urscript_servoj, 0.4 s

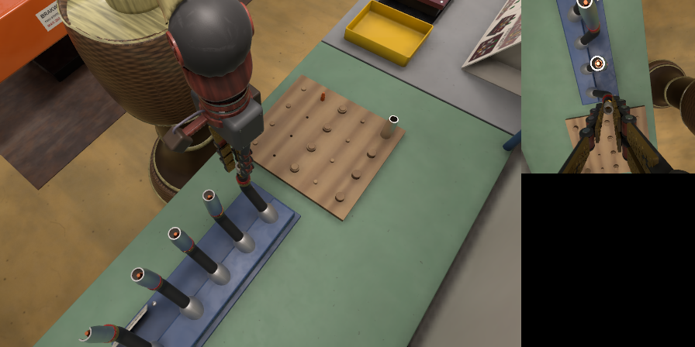R joints 26 9 32 94 0 44 -105, 513 -237 199, 0 0 -100, -98 19 0, 16. Torso joints 266. Camera 719 -423 711, -29 33 -90, 82 58 -5
servoj([0.4585, 0.1594, 0.5650, 1.6441, -0.0001, 0.7679, -1.8356])
rq_move(225)
set_torso([0.266])

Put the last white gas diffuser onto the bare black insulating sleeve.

servoj([0.4581, 0.1716, 0.5749, 1.6432, 0.0010, 0.7485, -1.8359])
rq_move(234)
